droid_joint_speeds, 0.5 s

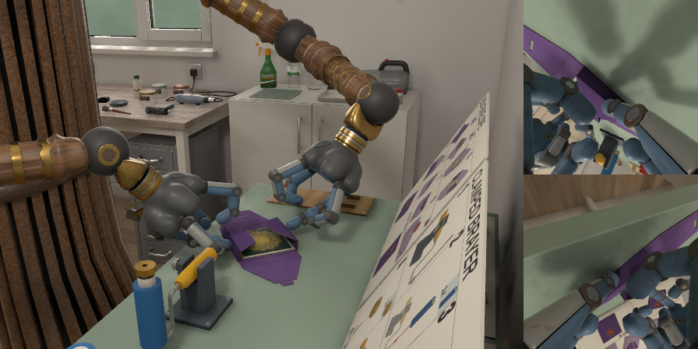R joints 87 50 -131 127 28 -46 11, 513 -98 14, 46 50 -73, 49 54 68, 13, tips 0 1 179, 34 0 133, 0 34 132, -34 0 132. L joints 33 58 -91 77 97 -81 -91, 609 7 31, -42 -46 -79, 53 58 -62, 12, tips 0 -3 177, 34 0 132, 0 -34 132, -34 0 132. Torso joints 416. Base. Camera 1006 -827 475, -46 82 -35, 88 48 -2

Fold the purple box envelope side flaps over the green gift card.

[0.00, 0.00, 0.01, 0.00, 0.00, 0.00, 0.00, 0.91, 0.000, -0.003, 0.000, 0.000, 0.000, 0.000, 0.000, 0.000, 0.000, 0.000, 0.000, 0.000, 0.00, 0.00, 0.00, 0.02, -0.01, 0.00, 0.02, 0.93, 0.000, 0.006, 0.003, 0.000, 0.000, 0.000, 0.000, 0.000, 0.000, 0.000, 0.000, 0.000, 0.000, 0.000, 0.000, 0.000]
